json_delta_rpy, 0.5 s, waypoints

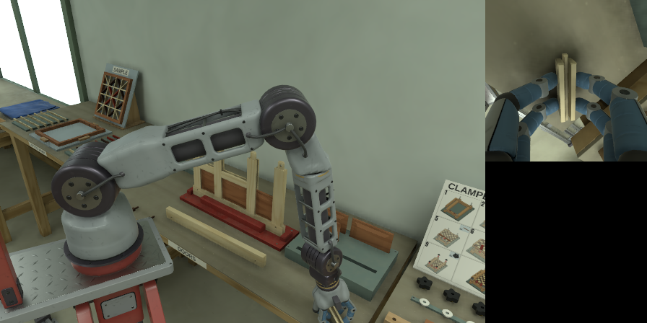R -77 -539 24, -7 -28 -96, -23 -93 29, 16, tips 19 -16 146, 18 16 146, -18 16 146, -18 -17 146. Base. Camera -582 21 872, 79 -41 -45, -45 -89 1

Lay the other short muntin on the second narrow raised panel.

{"arm": {"position": {"x": 11.5, "y": -0.1, "z": 53.3}, "rotation": {"roll": -0.2, "pitch": -0.3, "yaw": 0.6}, "grip": 0.01, "thumb": {"thumb_x": 0.0, "thumb_y": 11.5, "thumb_z": -4.9}, "index": {"index_x": 0.0, "index_y": -15.0, "index_z": -6.0}, "middle": {"middle_x": 0.0, "middle_y": -15.0, "middle_z": -6.0}, "ring": {"ring_x": 0.0, "ring_y": 16.5, "ring_z": -6.8}}, "base": {"forward": 0.1, "left": 0.1, "turn_left": 0.0}}
